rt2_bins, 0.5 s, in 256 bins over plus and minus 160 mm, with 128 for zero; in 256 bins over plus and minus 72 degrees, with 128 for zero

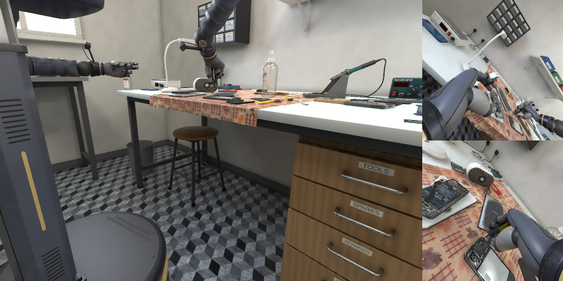R 580 -158 817, 16 2 -99, 97 20 16, 1, tips 14 38 124, 24 57 126, 5 51 123, -10 43 55, -22 41 51. L 470 230 905, 29 -96 0, -96 -29 0, 35, tips 15 -22 124, 24 -72 125, 6 -72 125, -10 -40 66, -22 -39 59. Base. Camera -283 -670 856, 82 49 -29, 52 -86 0

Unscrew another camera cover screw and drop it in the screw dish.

0 128 127 128 128 127 166 255 127 128 127 129 129 128 129 128 128 128 129 128 128 128 128 128 128 128 128 128 128 163 128 128 128 128 128 128 128 128 128 128 128 128 128 128 128 128 128 128
